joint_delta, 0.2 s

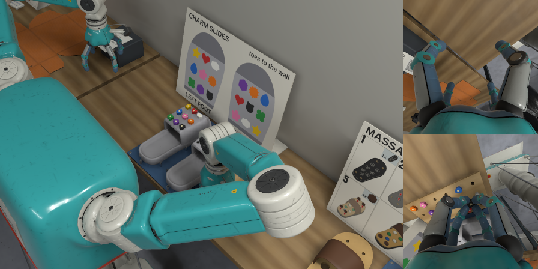R joints 116 74 -108 139 -78 65 145, 316 -234 87, 0 0 -100, -42 91 0, 11, tips 0 -12 122, 12 0 123, 0 12 123, -13 0 123. L joints 103 97 -87 128 -69 86 -36, 345 350 157, 0 0 -100, 6 -100 0, 109, tips 0 61 123, 61 0 123, 0 -61 123, -61 0 123. Torso joints 358. Base. Camera -151 -773 1075, 42 54 -73, 78 -62 -1

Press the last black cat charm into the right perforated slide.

R524428532421567520496489t500505497i490500495m500491495r510500495 L501500501499501501500499t500500500i500500500m500500500r500500500 T499 B500500500
